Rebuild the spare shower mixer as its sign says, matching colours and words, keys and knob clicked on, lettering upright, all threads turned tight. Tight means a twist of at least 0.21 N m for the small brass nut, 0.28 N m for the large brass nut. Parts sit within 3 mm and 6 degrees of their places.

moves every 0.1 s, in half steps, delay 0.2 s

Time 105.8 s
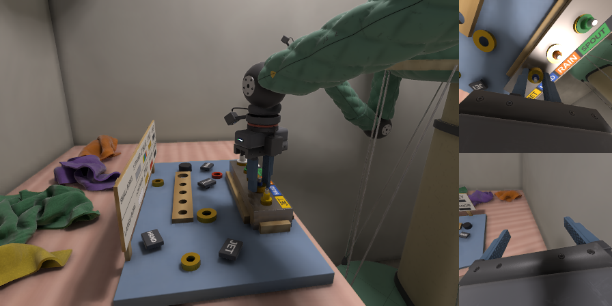C518 R526505516409537518505466594110e671560543 L517561381499600500591501541029e590459290

L502498501498610499500
L502498501498610499500
L502498501498608499500
L502498501498610499500
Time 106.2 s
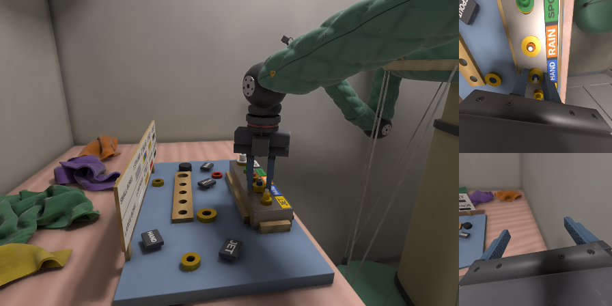C518 R526505516409537518505466594110e671560543 L517561381499600500592501462029e589457290

L502498501498608499500e488490503
L502498501498608499500
L502498501498610499500
L502498501498610499500
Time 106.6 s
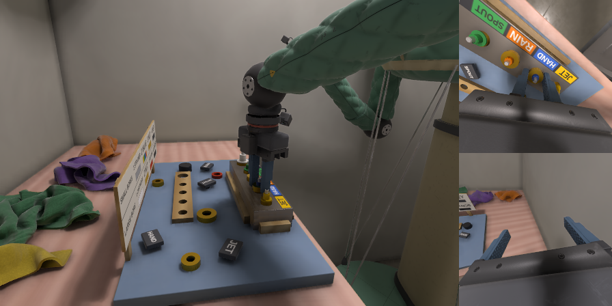C518 R526505516409537518505466594110e671560543 L517561381500600501526501404029e587454290

L502498501498606499500
L501498503499596502500e487492505
L501498503499576502500
L501498503499556502500
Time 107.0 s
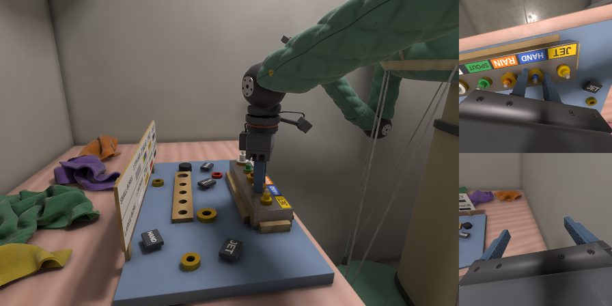C518 R526505516409537518505466594110e671560543 L517561381500600500451500413029e586453290

L501498503499534502500
hold
hold
L501498503499498502510
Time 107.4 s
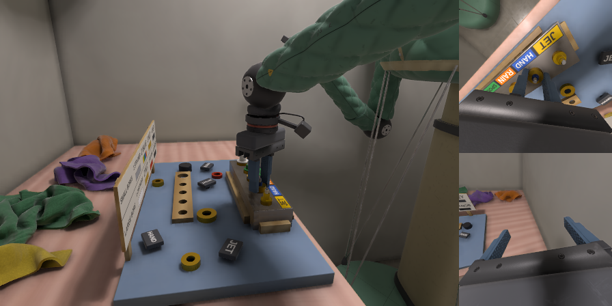C518 R526505516409537518505466594110e671560543 L517561381500600500429500430029e586452290

L501498503499488502507
L501498503499474502500
L501496503499444502500
L504496502500418500500
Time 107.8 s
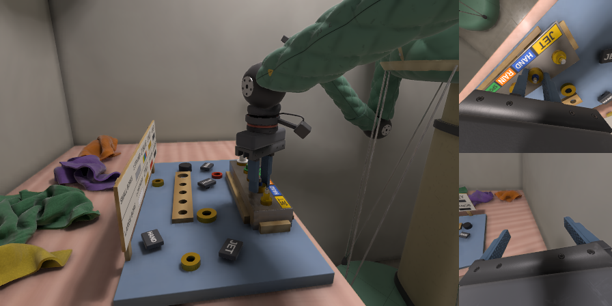C518 R526505516409537518505466594110e671560543 L516562381500600500435500424036e586452290

L504496502500402500500
L502496501500394500500
L502496501500390500500e498508504
L502498501498392499500
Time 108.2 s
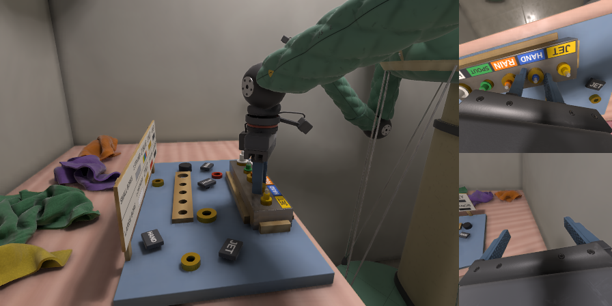C518 R526505516409537518505466594110e671560543 L516561381500600500499501400036e587455290

L502496501498394499500
L504498502499394502500
L503496504499392502500
L504498502500390500500e498508504
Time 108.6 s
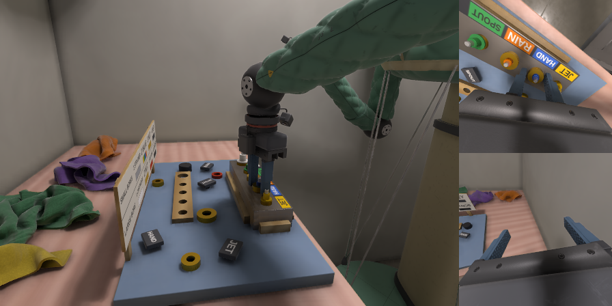C518 R526505516409537518505466594110e671560543 L517561381500600500564500423036e588456290

L502496501500390500500
L502496501500390500500
L503498504500392500500
L501496503500392500500
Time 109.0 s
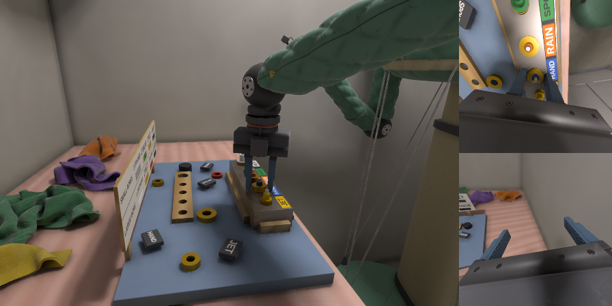C518 R526505516409537518505466594110e671560543 L517561381500600500600500505036e589458290

L502498501500392500500e498508504
L502496501500390500500
L501496503500390500500
L504498502500394500500
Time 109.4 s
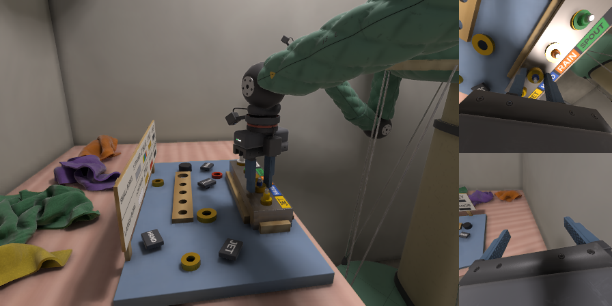C518 R526505516409537518505466594110e671560543 L516562381500600500572500569036e590459290

L504498502499394502500
L504496502500390500500
L501496503500390500500e498510504
L502496501500390500500
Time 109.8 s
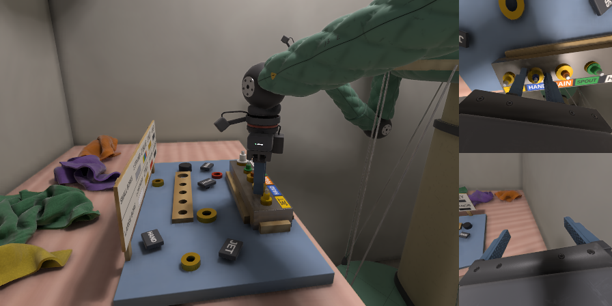C518 R526505516409537518505466594110e671560543 L517562381499600500500500600036e592462290

L501496503500390500500
L502498501500392500500
L502498501500394500500
L504496502500390500500e501508503
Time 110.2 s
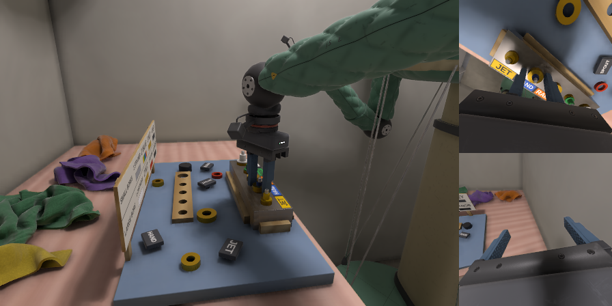C518 R526505516409537518505466594110e671560543 L516562381500600500421500561036e593464290

L504496502500398500500
L502496501500406500500
L502498501498426499500
L502496501497450501486
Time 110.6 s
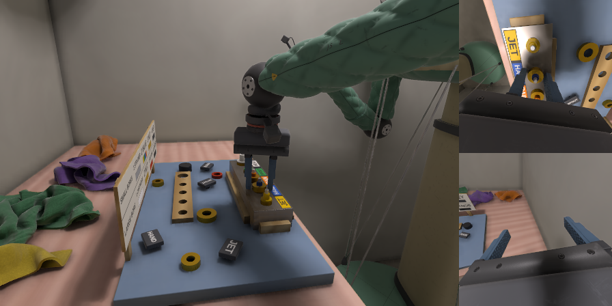C518 R526505516409537518505466594110e671560543 L517561381500600501400500497036e594466290

L501496503499480502500
L504496502500512500500
L502498501500546500500
L502498501500576500500
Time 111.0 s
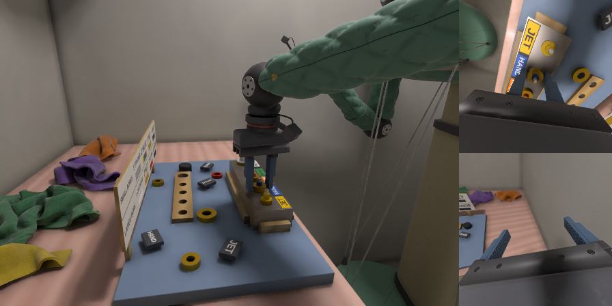C518 R526505516409537518505466594110e671560543 L517561381500600500405500469029e595467290

L502498501500598500500e488490501
L502498501500604500500
L502498501500608500500
L502498501500608500500
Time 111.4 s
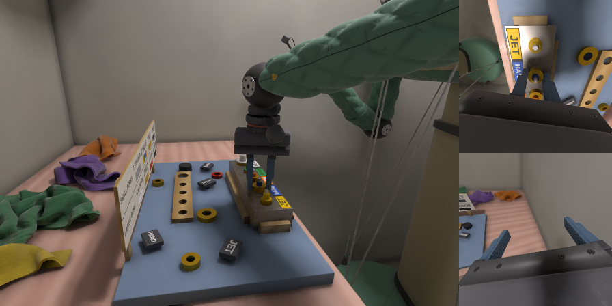C518 R526505516409537518505466594110e671560543 L517561381500600500407500537029e593465290

L502498501500608500500
L502498501500610500500e488488503
L502498501500610500500
L501498503500608500500
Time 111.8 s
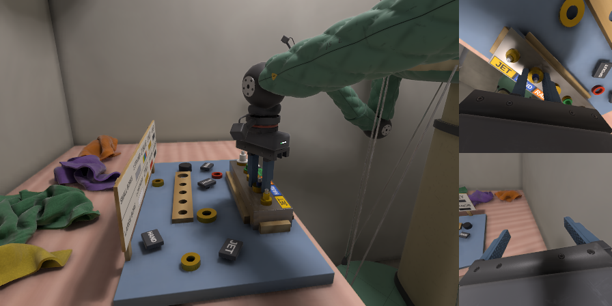C518 R526505516409537518505466594110e671560543 L517561381500600500455500589029e592462290

L502498501500610500500
L501498503500606500500
L501498503500610500500e488490503
L501498503500610500500
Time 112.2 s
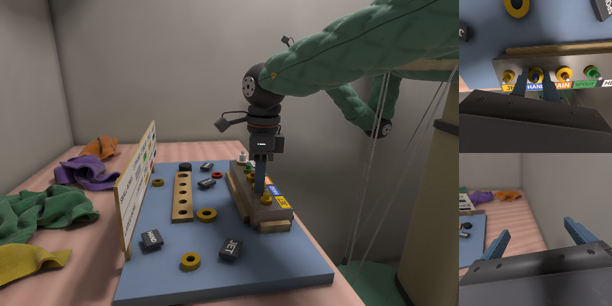C518 R526505516409537518505466594110e671560543 L517562381500600500533500594029e591461290

L501498503500610500500
L501498503500610500500
L503498504500610500500
L503498504500610500500
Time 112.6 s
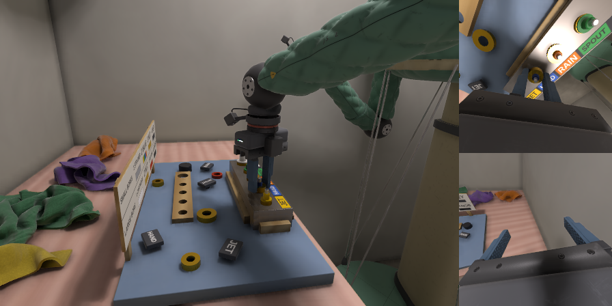C518 R526505516409537518505466594110e671560543 L517562381500600500591500541029e590459290

L503498504500608500500e488490503
L503498504500608500500
L503498504500608500500
L503498504500610500500
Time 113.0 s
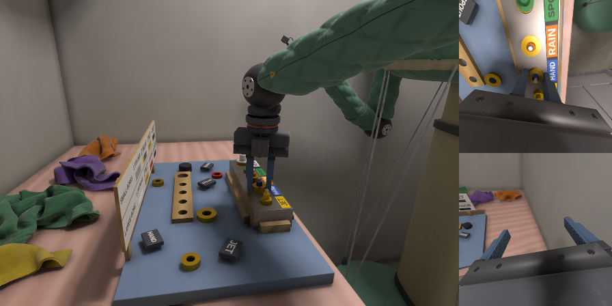C518 R526505516409537518505466594110e671560543 L516562381500600500593500462029e588456290

L504498502500608500500
L504498502500610500500e489494504
L504498502500610500500
L504498502500606500500
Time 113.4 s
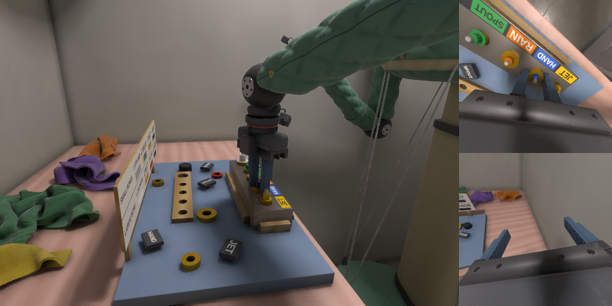C518 R526505516409537518505466594110e671560543 L516562381500600500535500406029e587455290

L504498502500602500500
L504498502500596500500e486492507
L504498502500580500500
L504498502500560500500
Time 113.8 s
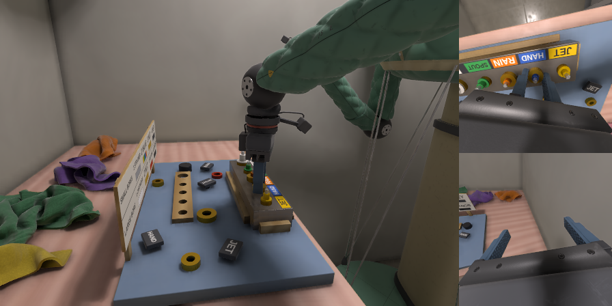C518 R526505516409537518505466594110e671560543 L516562381500600500453500412029e586453290

L504498502500540500500
L501498503
L501498503500510500500
hold
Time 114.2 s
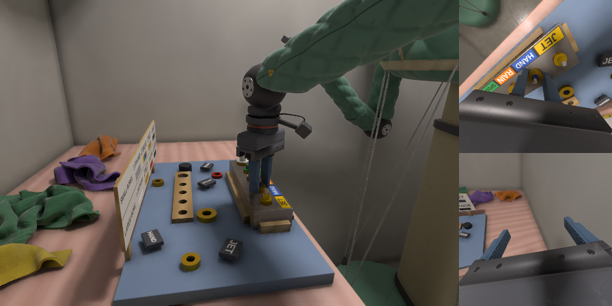C518 R526505516409537518505466594110e671560543 L517562380500600500431500428030e586452290

L501498503500504500510
L501498503500504500507
hold
L503486504
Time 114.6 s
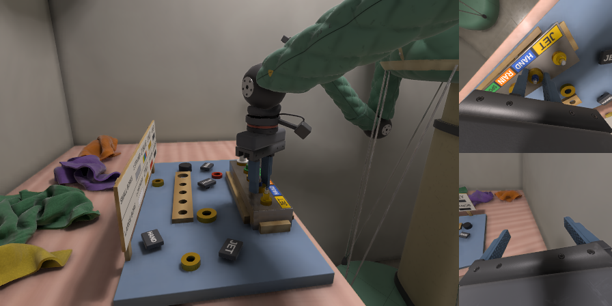C518 R526505516409537518505466594110e671560543 L517562381500600500430500429039e585452290

L504470502
L499454497499496502500
L495444491499490502500
L484450477500466500500
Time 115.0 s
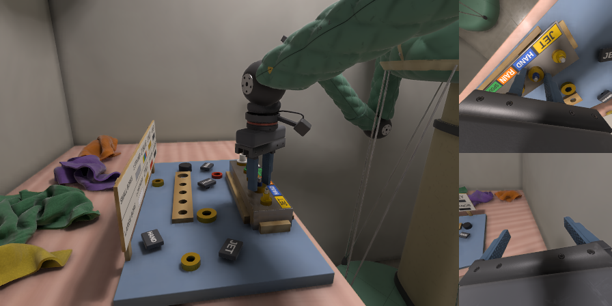C518 R526505516409537518505466594110e671560543 L517558381500600500429500430036e587450289

L474470461500436500500
L467488449500414500500
L464496445500402500508e506496496
L464504445500396500500e504496497
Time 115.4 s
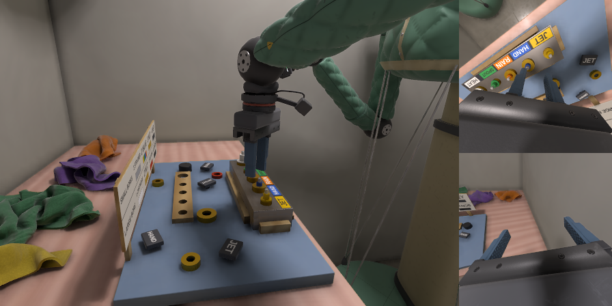C518 R526505516409537518505466594110e671560543 L512550374500600500456500410036e590447287

L463506447500396500500e500500500
L464510445500396500500
L465512448499398502500
L466516446497396501500
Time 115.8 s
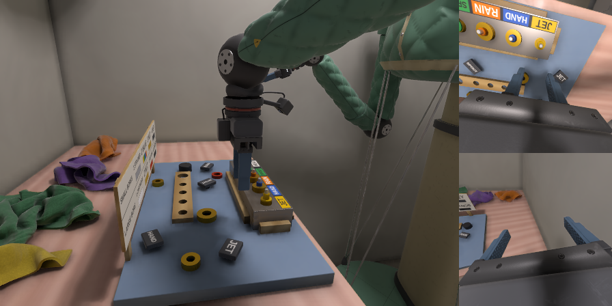C518 R526505516409537518505466594110e671560543 L502552361500600501540500409044e592447286

L465516448500396500500
L467520449500396500500
L466520451499398502500e484514510
L467524452497398501500e481512511
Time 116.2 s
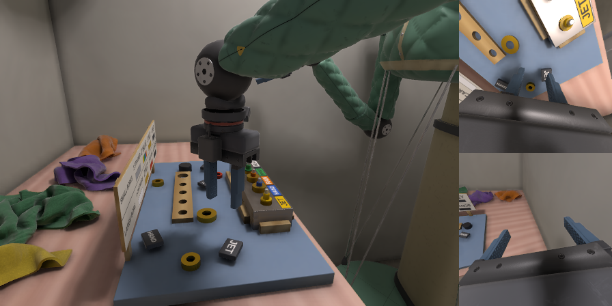C518 R526505516409537518505466594110e671560543 L494556349500600501593500463044e592449286

L467526452500398500500e481518513
L473530459500418500500e482524514
L479532466499442502500e482524514
L487524481499468502500e483518512
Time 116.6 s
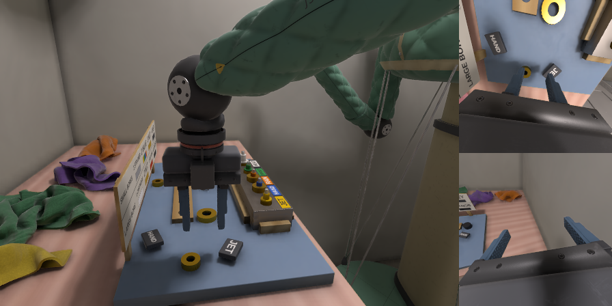C518 R526505516409537518505466594110e671559543 L488562339500600501596500527044e589452288

L498510495
L502500501
hold
hold
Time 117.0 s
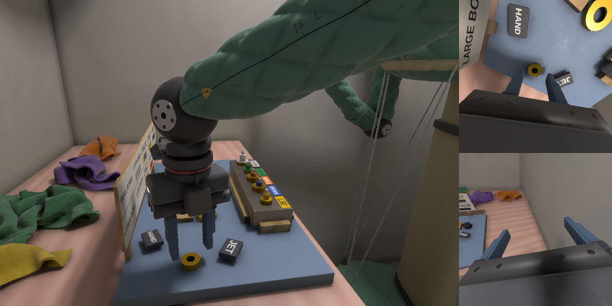C518 R526505516409537518505466594110e671560543 L485567336500600500589500546044e588453289

hold
L502508501
L502520501
L501524503
L501522503500500500478
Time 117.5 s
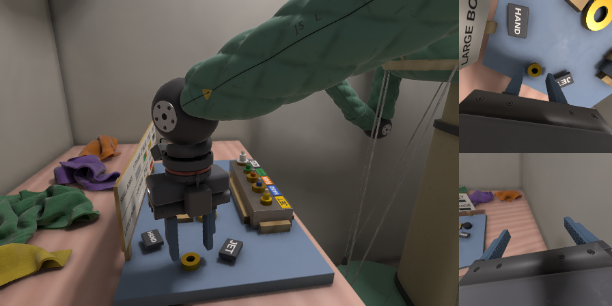C518 R526505516409537518505466594110e671560543 L485569336500600500589500546044e588455290

L501510503
hold
hold
L504494502500498500500
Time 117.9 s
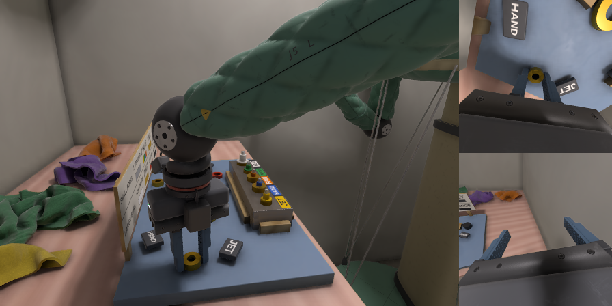C518 R526505516409537518505466594110e671560543 L485573336500600500589500546029e587456290

L506482505500494500493
L512468512500482500500
L525458523500452500500
L534456531500420500500
L538458536500406500500
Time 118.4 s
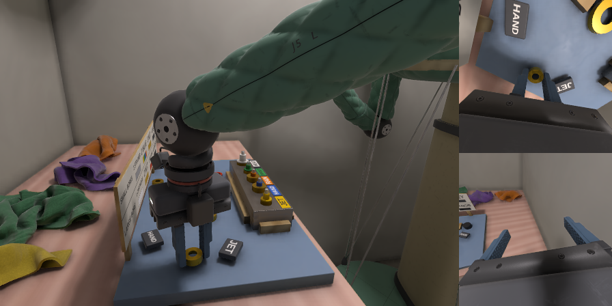C518 R526505516409537518505466594110e671560543 L487569337500600500583500556029e589454289

L539464538500402500500e510490493
L538468536500404500500e507488494
L540468537500400500500
L542472537501404498500
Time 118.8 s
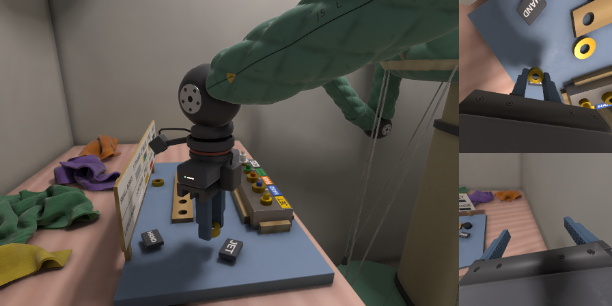C518 R526505516409537518505466594110e671559543 L496560346499600500519500598029e593450286

L540472537501404498500
L539472538500402500500
L543474540500402500500
L543478540500404500500
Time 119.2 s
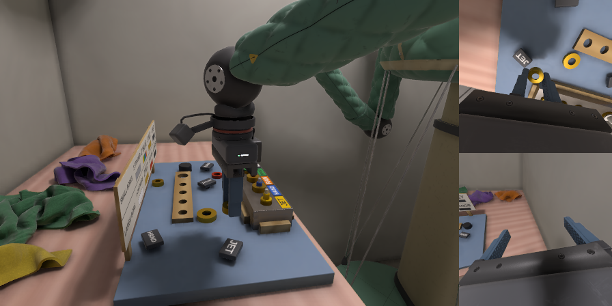C518 R526505516409537518505466594110e671560543 L504555354500600500448500586029e597449284

L541480539500404500500e504496497
L541482539500404500500e501494498
L542488537500414500500
L540500537500432500500
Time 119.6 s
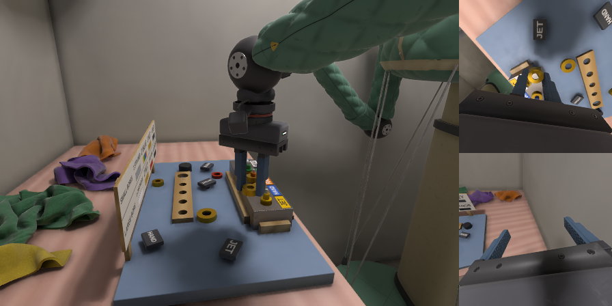C518 R526505516409537518505466594110e671560543 L512552361500600500408500539029e599448283

L529506527500458500500
L517506515500480500500
hold
hold
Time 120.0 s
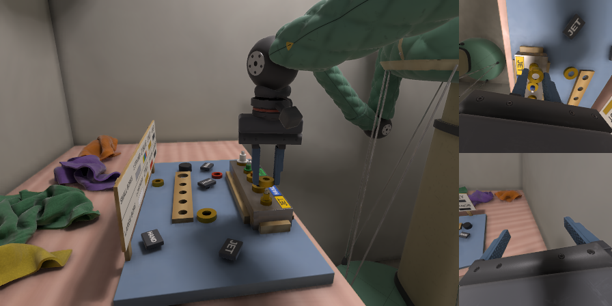C518 R526505516409537518505466594110e671560543 L519552367500600500400500496029e600449283

hold
L501508503
L502520505
L502526505
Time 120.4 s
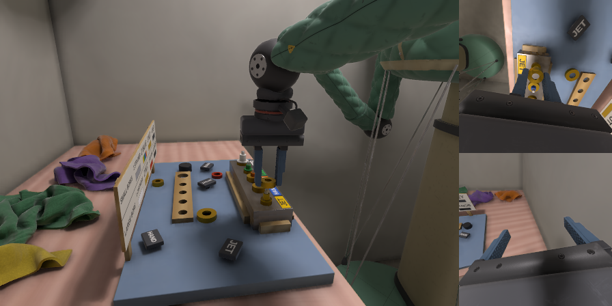C518 R526505516409537518505466594110e671560543 L519554367500600500400500496029e599450283

L501528503
L502526501
L502518501
L504508502500510500500
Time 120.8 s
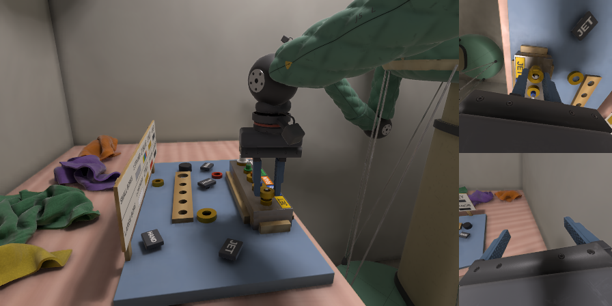C518 R526505516409537518505466594110e671560543 L519561368500600500400500496029e598453285

L504500502500524500500
L504500502500552500500
L503500504500578500500
L503500504500596500500
